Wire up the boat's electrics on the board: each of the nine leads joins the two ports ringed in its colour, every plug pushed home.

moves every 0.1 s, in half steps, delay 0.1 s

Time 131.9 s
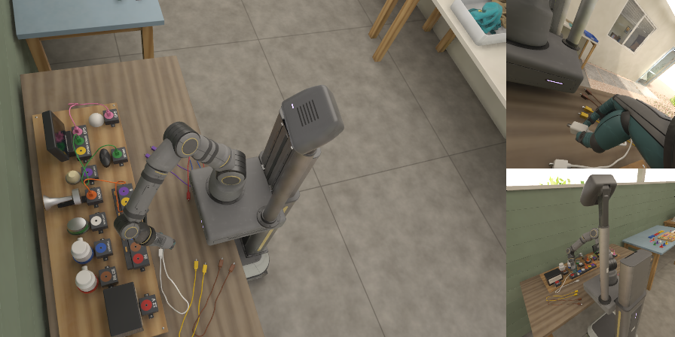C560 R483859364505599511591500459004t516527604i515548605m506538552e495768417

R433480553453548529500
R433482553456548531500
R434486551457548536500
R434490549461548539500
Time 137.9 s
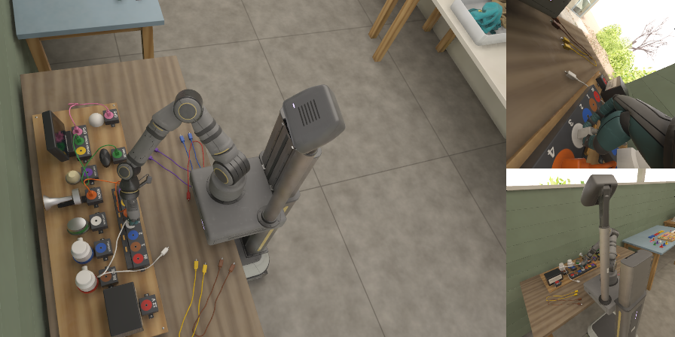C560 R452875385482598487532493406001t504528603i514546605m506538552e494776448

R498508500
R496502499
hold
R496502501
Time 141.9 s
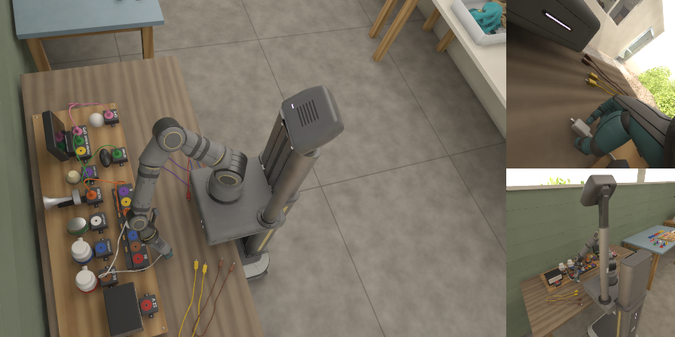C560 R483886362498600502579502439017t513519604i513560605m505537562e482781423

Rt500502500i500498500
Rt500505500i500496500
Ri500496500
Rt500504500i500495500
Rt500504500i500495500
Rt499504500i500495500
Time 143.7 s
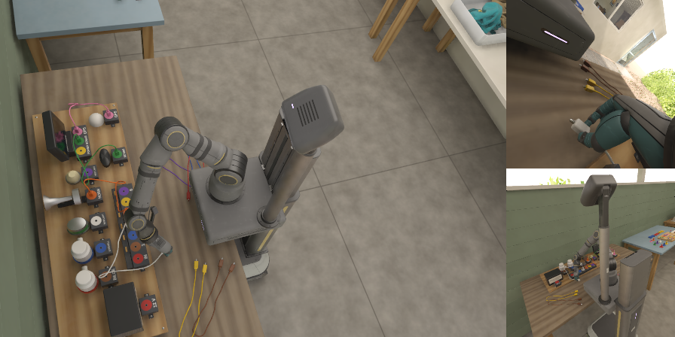C560 R485880363504599510585502448003t513528604i514550605m505537556e484778420

R549488529548454476500m500500498
R552502534549452480500
R552514536549454484500
R541530540541460489500t503516495m500501498
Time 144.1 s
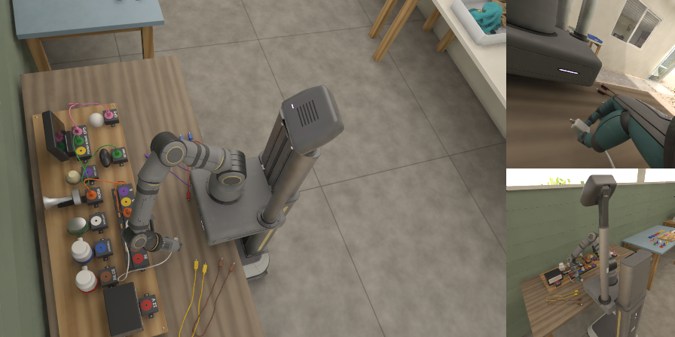C560 R493879369509592538596501473003t513528604i514550605m505537554e483781410

R528542543532470493500
R516540540519484496500
R507530532509494498500
R504518519
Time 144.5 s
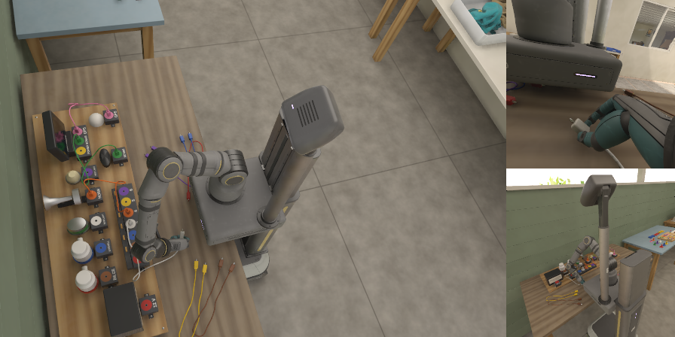C560 R498885377505583556599500490003t514528604i514550605m505538553e481788401

R500508510
hold
R500500502
hold
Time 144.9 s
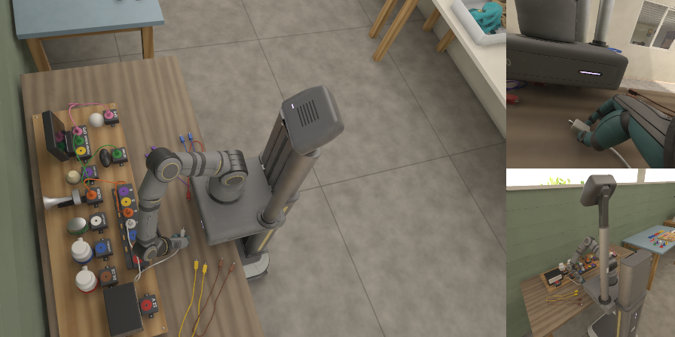C560 R498887378506583556599500490003t514528604i514550605m505538553e480789401

Rt501512496i501488496
Rt500504499i500496499
Rt500499500i500501500
Rt500499500i500501500
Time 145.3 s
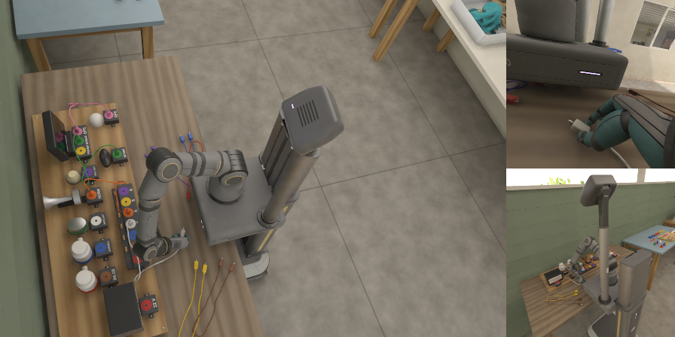C560 R498887378506583556599500490004t514528604i514551606m505538553e480789401

Rt500498500i500502500
Rt500498500i500502500
Rt500496500i500504500
hold
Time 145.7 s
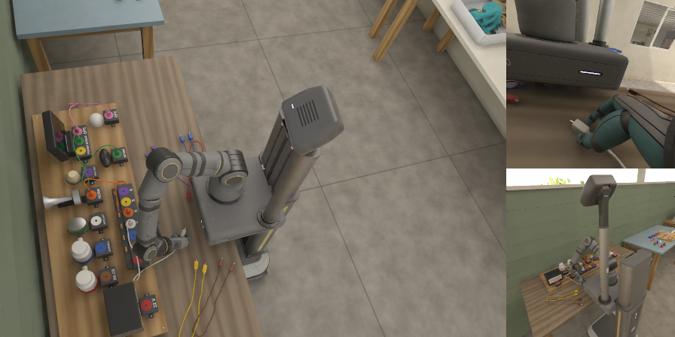C560 R498887379506583556599500490008t514525605i514553606m505538553e480789401

Rm500499502
Rt499499500m500499505
Ri499500500m500498506
Rm500499506
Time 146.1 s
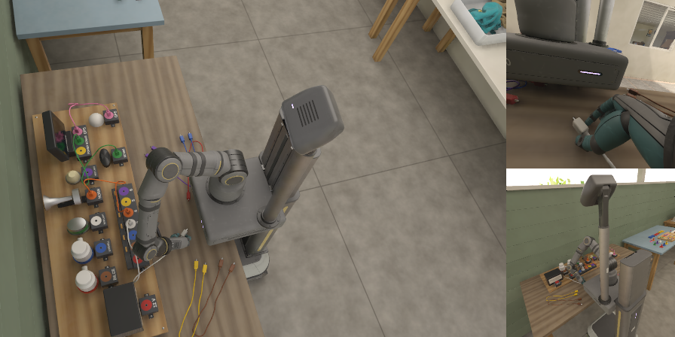C560 R498887378506583556599500490012t513522605i514556606m505537556e480789401

Rm500500503
Rm500500502
Rm500500502
Rm500500502
R498498502500502500500t500498500i500502500
R496498499506510499500t500497500i500503500m500501501
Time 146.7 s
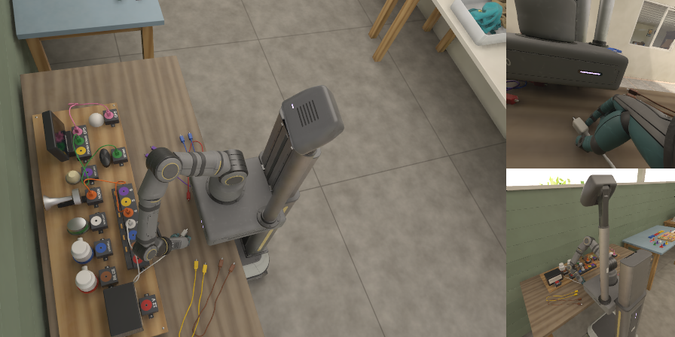C560 R498887378506583556599500490011t513522605i513556606m505536561e480789401

R495496497510520500500m500501501
R495492495516528499500
R493492496518534500500
R493492496519538496500
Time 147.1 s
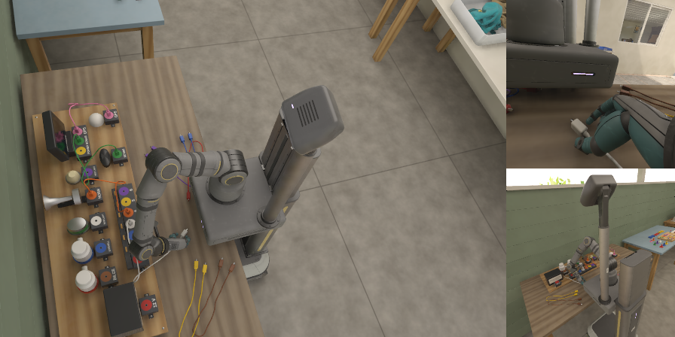C560 R498886378513578561597502477016t513519605i513559606m505537562e480790401

R492494498518538494500
R495500503516536493500
R499506506514534493500
R502512509509522496500
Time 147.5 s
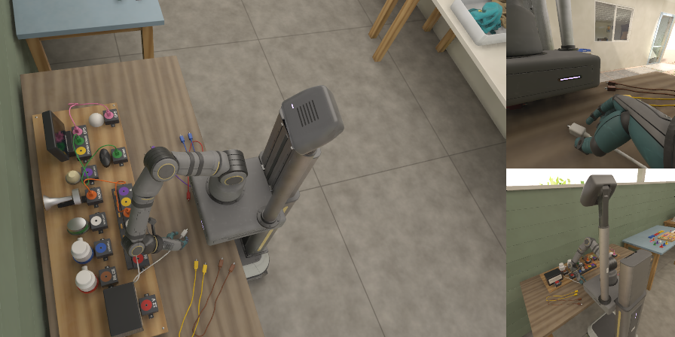C560 R497885378531570564589502455016t513519605i513559606m505537562e478792403

R504514511503512497500
hold
hold
hold
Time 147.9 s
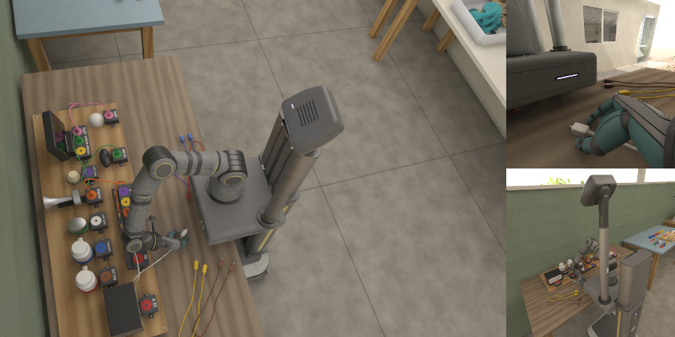C560 R498887379538568563585502447016t513519605i513559606m505537562e476795405

Rt500504500i500496500
Rt500506500i500494500
Rt500506500i500493500
Rt500505500i500493500
Rt500505500i500493500
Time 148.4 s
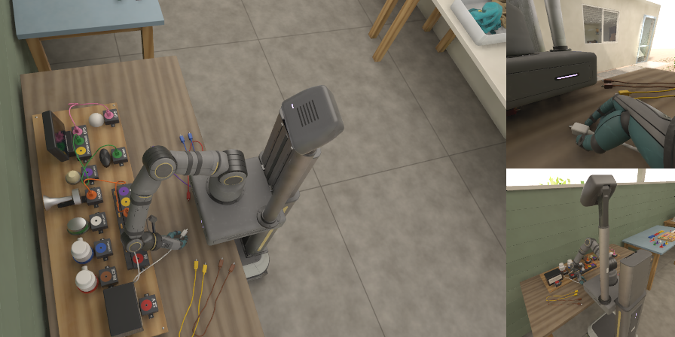C560 R498887379537568563585502448008t513525605i513554606m505537562e476794405

Rt500505500i501493500
Rt500503499i501495498
R500500502t501509497i502489496m500500499
Rt501515494i502484493m500500497
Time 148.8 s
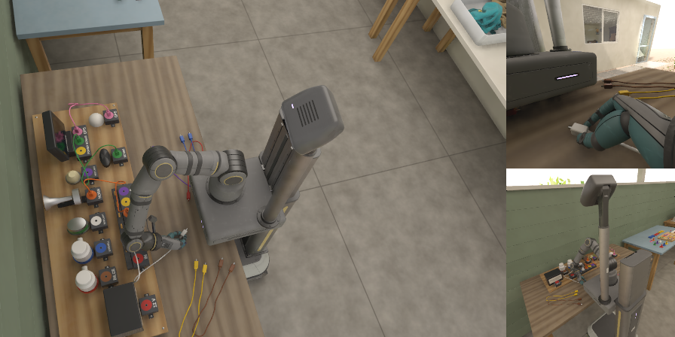C560 R498887379537568563585502448005t513526605i513550606m505537562e476794405

Rt502518493i503483493
R500496500t501518493i503483493m500500497
R500482500500500502500m500500497
R500462502495502503500t502517494
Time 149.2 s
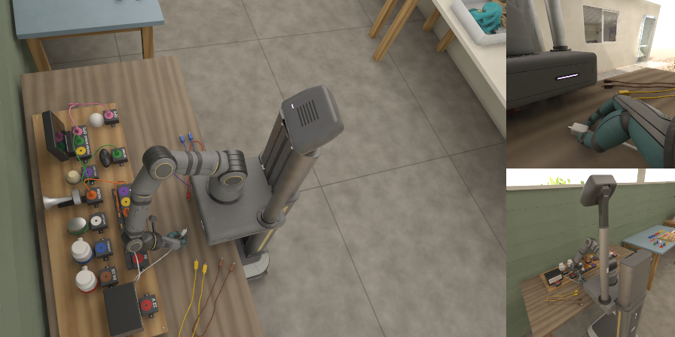C560 R498887379537568563585502448003t513527604i513549606m505537559e476794405

R497426503483508511500m500500497
R495394505471516518500
R486374507464520525500e594368574
R473374511461522528500m500500498e615378566
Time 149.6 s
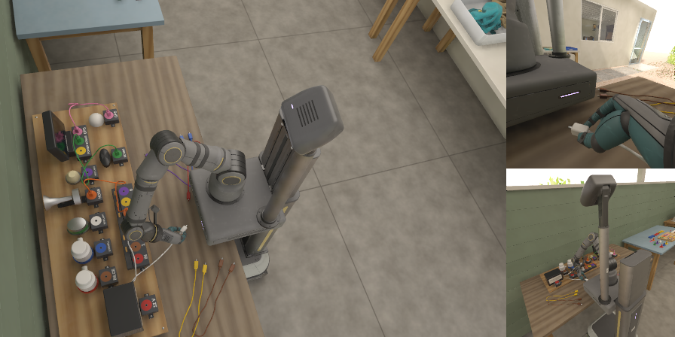C560 R497872379535578551581502442003t513527604i513549606m505537556e482782412

R452384512461522530500
R432396514462522533500
R411412513464520533500m500500498
R399428515464520535500
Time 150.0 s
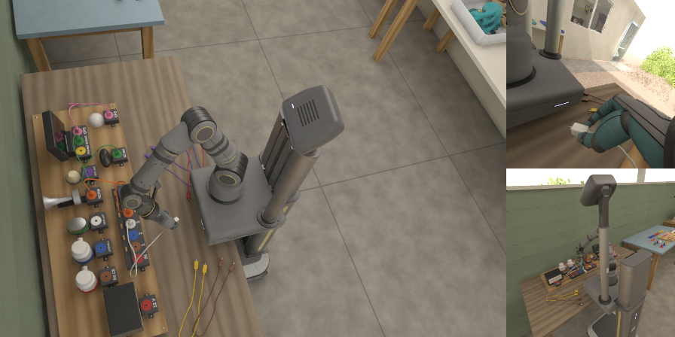C560 R488852380522594526572502431003t513527604i513549606m506537554e503762422

R388442515466520536500
R384454516467522538500
R380464515467522538500
R380476517469522540500
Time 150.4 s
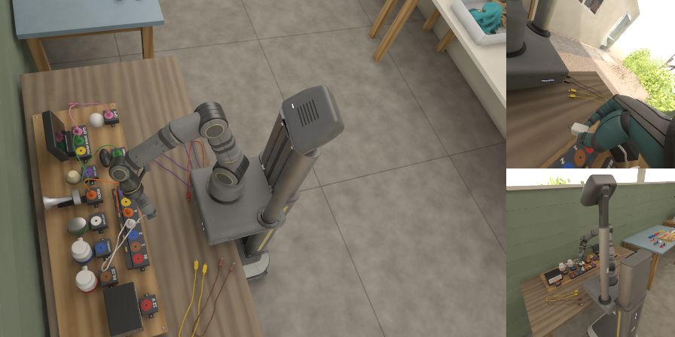C560 R467842382501600503562501421003t513527604i513549606m506537553e512758425

R378490516471522541500
R378504514472522543500
R381524513474522544500
R389544513476522546500
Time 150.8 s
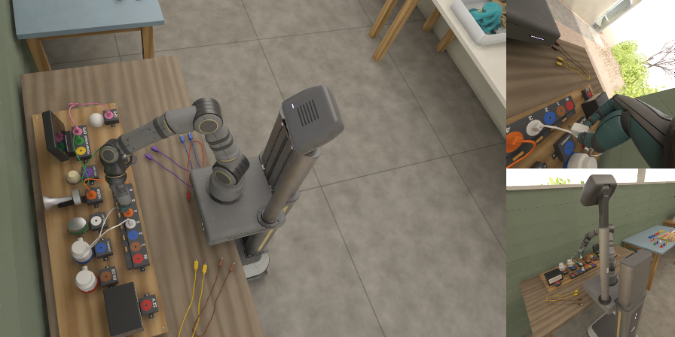C560 R443840384474596486550500413003t513527604i513549606m506537553e509760429

R406572510478522546500
R427594507480522547500
R452608506483520541500e450572598
R471608504488516536500e453600621
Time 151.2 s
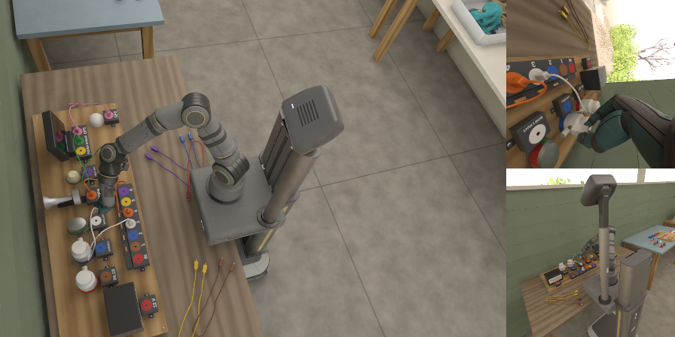C560 R426853385446581478538500407003t513527604i513549606m506537553e500767438

R483586502493510523500e465598603
R490558498e476576562
R497532497e486540528
Re494516511
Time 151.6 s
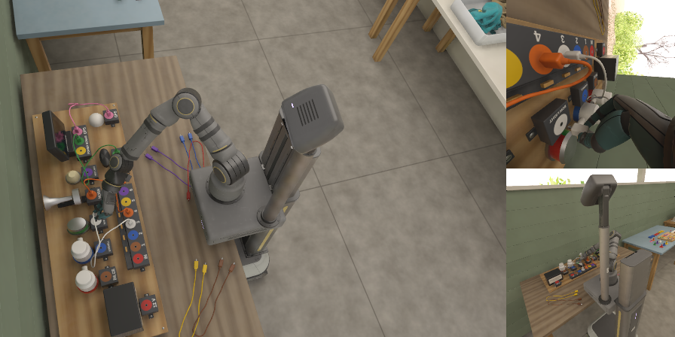C560 R422868386435573478532501405003t513527604i513549606m506537553e493783455

hold
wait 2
R498502498
R497506495
R497508495
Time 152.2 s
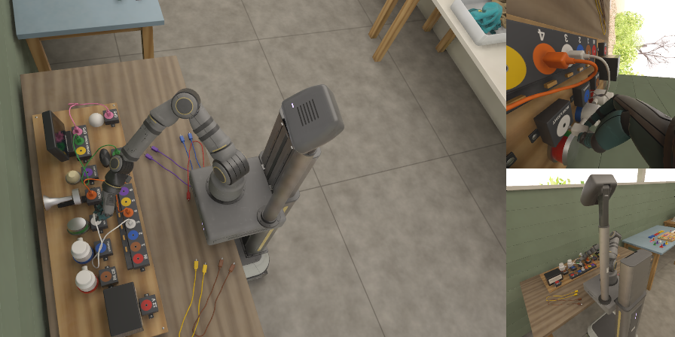C560 R422869386435573478532501405003t513527604i513549606m506537553e492785457

R498510498
R498512498
R500514498e497522514
R500512498
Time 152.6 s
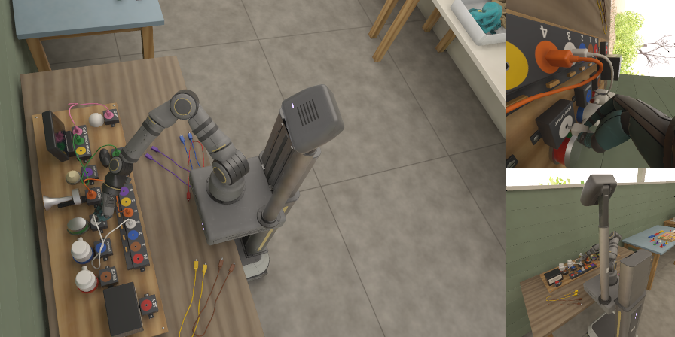C560 R422871385435573479532501405003t513527604i513549606m506537553e491788457

R500508500503500486500
R496506499508500473500
R492504498512500464500
R492500498515500460500t505517494m500501500
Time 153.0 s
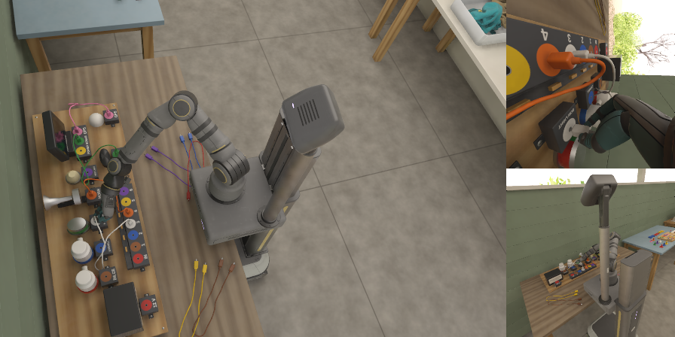C560 R422873385440578480532500405003t511527604i513549606m506537553e489786454

R494500501515502458500
R494500501515502458500
R494502501515502458500
R494502499513500460500t503517495i503482493
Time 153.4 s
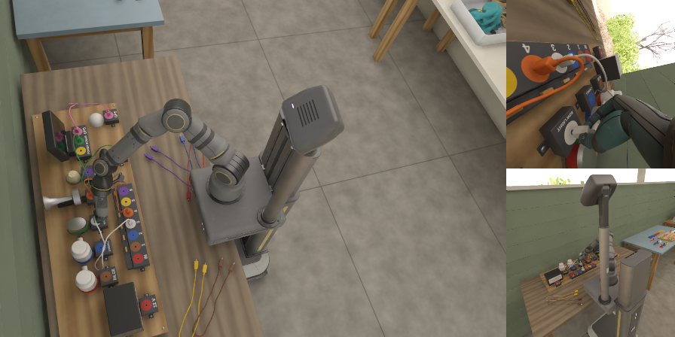C560 R422873385462592487532500405004t512527604i513549606m506538553e485781440

R496502499510500472500
hold
hold
R502502502500500498500
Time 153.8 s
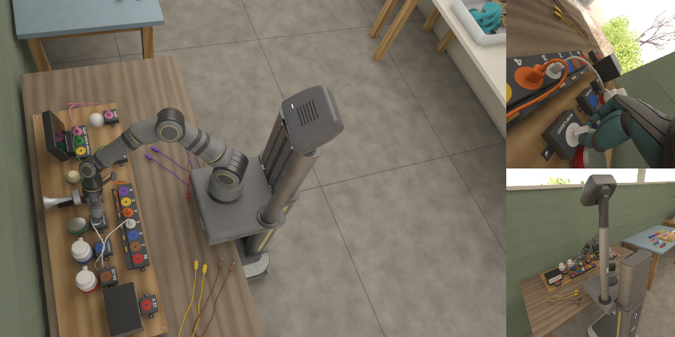C560 R421873385479598493532500405004t511528604i513549606m506538553e482783433

hold
Rt503518494i503481492
Rt504520493i504478491
R500506502495500497500t505529486i504470483
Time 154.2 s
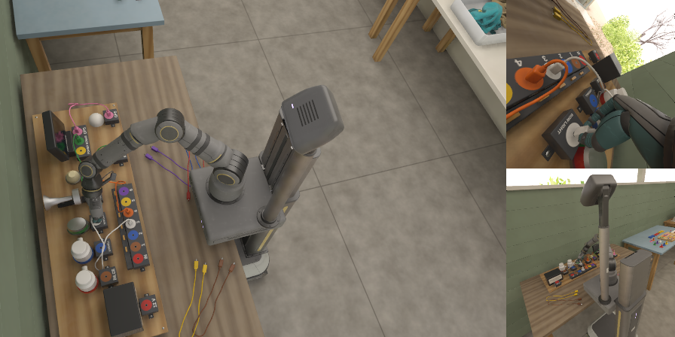C560 R421873385480598494532500405003t511528604i515549606m506538553e481783433

R499510506489500495500t507530486i499471483
R498514508485500495500t509530485i503470482
R500514510485500495500
R501516506493500496500
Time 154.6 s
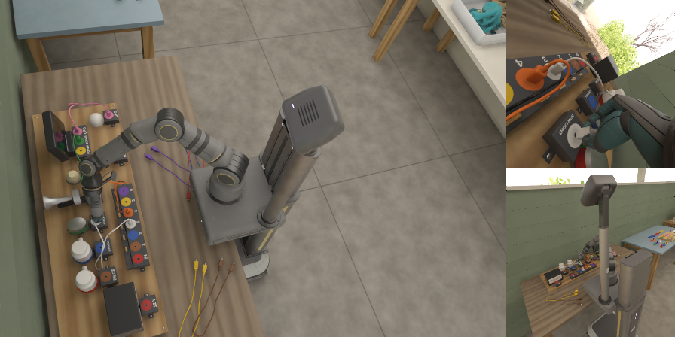C560 R422874386482597487532493405000t503530603i515547605m506538553e480786436

R502518502502500500500
R498516502500500500500
R493514505493500496500
R491516502495500497500
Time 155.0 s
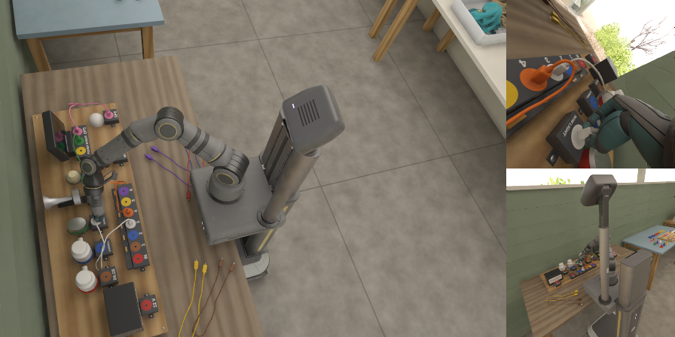C560 R422875386482597485532491406000t500530602i515545605m506538553e480787437

R492516498506500501500
R497516497511500505500
R500514498509500504500
R498508500506500501500
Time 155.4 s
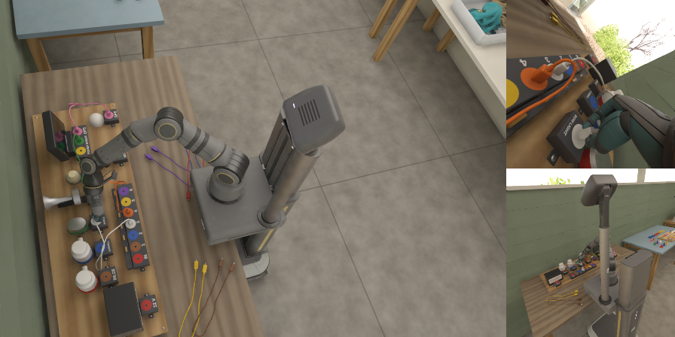C560 R422875386483597485532491406000t500530602i515545605m506538553e480787436

R496502499
R494500499
hold
hold
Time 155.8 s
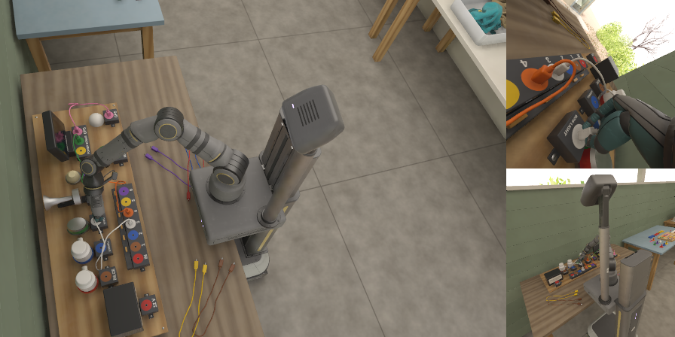C560 R422875386482598487532493405000t500530602i515545605m506538553e480786436

R496500499t515529487i504472483
R500496500t514522492i502479489m500499502
R502488500t513505499i500497497m500499505
R503474503t512491502i498512500m500499508
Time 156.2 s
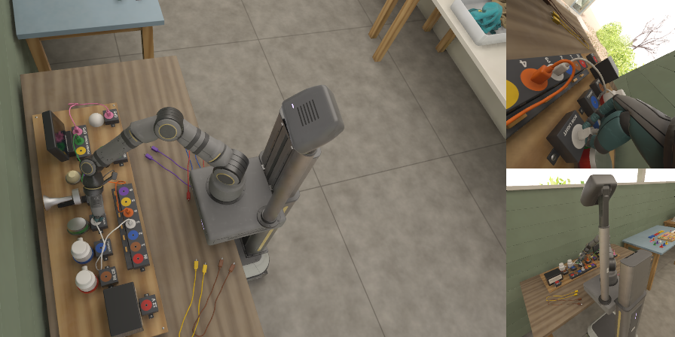C560 R422875386482598487532493405000t501530602i516545605m506538554e481786436

R511438505502494500500t512489502i498514500m500501506
R525402506502484498500t510490501i497513500m499500507
R550398497505474497500t503494501i498507501m499500505
R575414484505464495500t500498500i499502500m500500502
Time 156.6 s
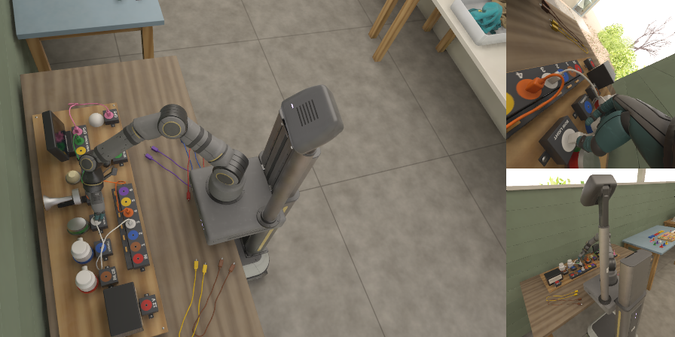C560 R425862387483598487537494407016t514519604i513560605m505537562e487777435

R597444468505460495500t499501500i500499500m500500499
R607470458506458493500
R613490449506458493500
R614500447505458495500
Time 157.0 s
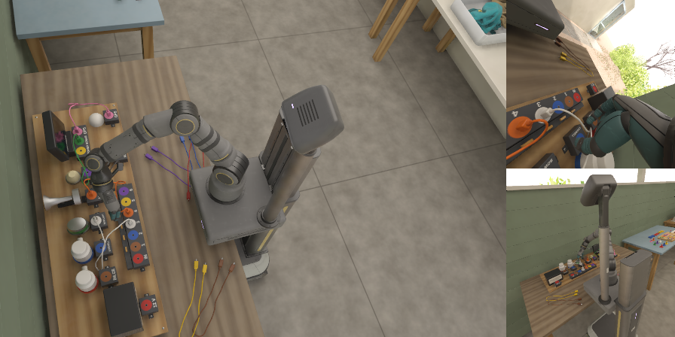C560 R441853382488599487556496417017t513519604i513560605m505537562e493770432

R616506447505458495500
R616508447505458495500
R616508447507458495500
R614506447507458495500
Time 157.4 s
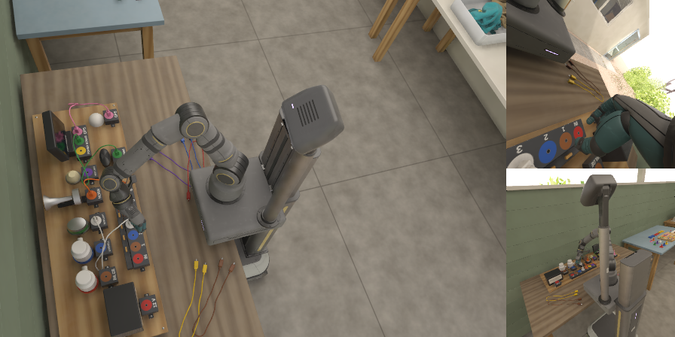C560 R465854371495599489578497438016t513520604i513560605m505537562e500765426

R614506447507458497500
R614506447507458497500
R614508447507458497500
R614510447507458497500
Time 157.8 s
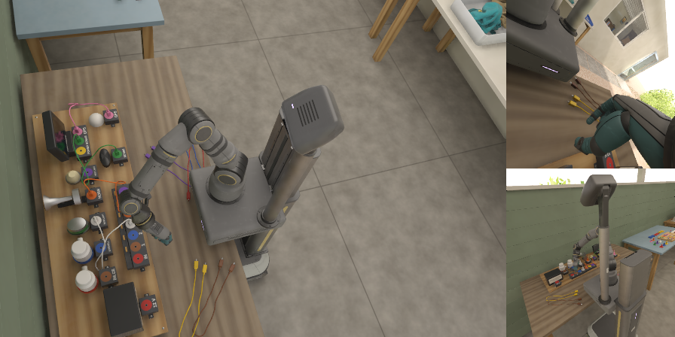C560 R484855362498600492591498458016t513520604i513560605m505537562e502763421

R612520447506460499500
R607530450506460499500
R587552459506462499500
R562568470504466501500
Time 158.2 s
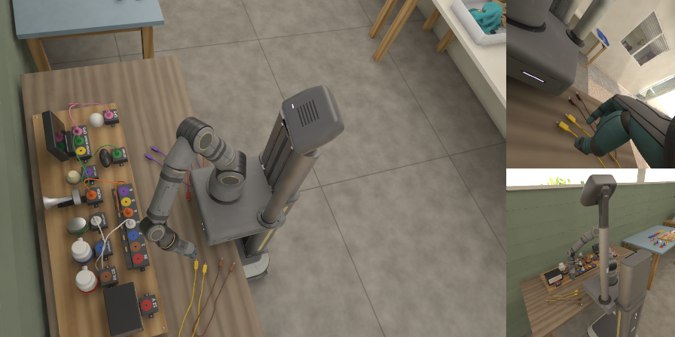C560 R507859351500600498599499487016t513520604i513560605m505537562e499766410

R534572485504476501500
R513562495
R502538500500496500500
hold
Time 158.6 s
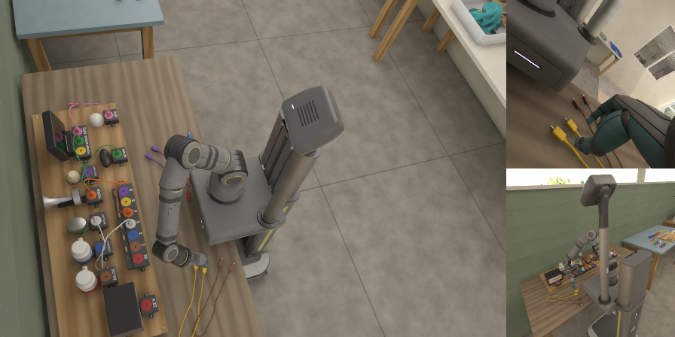C560 R513871348500600500600500500016t513520604i513560605m505537562e493772403

hold
hold
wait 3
R497498503
hold
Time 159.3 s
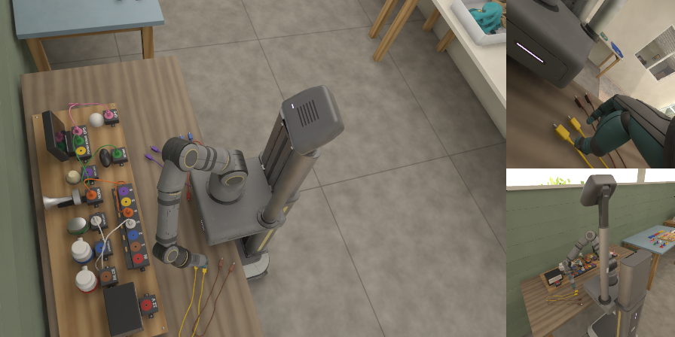C560 R513873348500600500600500501016t513520604i513560605m505537562e492773402

hold
hold
R501516513500500502500
R501536523499498504500
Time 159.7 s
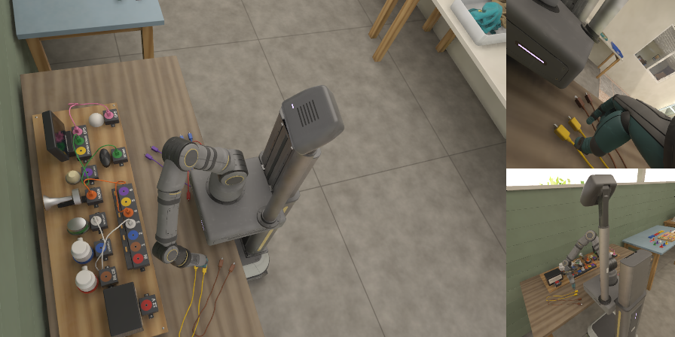C560 R513873348500600500600500501016t513520604i513560605m505537562e492773403

R502556529
R502564527502498502500
R500554520502498502500
R500538510
